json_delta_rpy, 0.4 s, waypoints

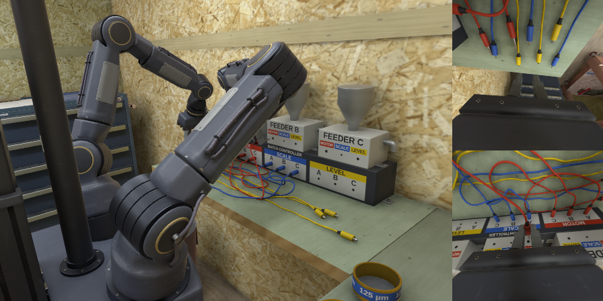R 539 56 905, 42 1 -91, -2 100 1, 12. L 454 336 864, -2 42 -91, -100 -5 0, 22. Base. Camera -126 -678 1180, 56 77 -30, 80 -60 -5

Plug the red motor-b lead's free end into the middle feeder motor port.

{"right": {"position": {"x": 5.1, "y": 0.3, "z": -0.8}, "rotation": {"roll": 0.0, "pitch": -0.1, "yaw": -0.1}, "grip": 0.00}, "left": {"position": {"x": -1.0, "y": 4.1, "z": -0.6}, "rotation": {"roll": 0.1, "pitch": 0.0, "yaw": -0.2}}}
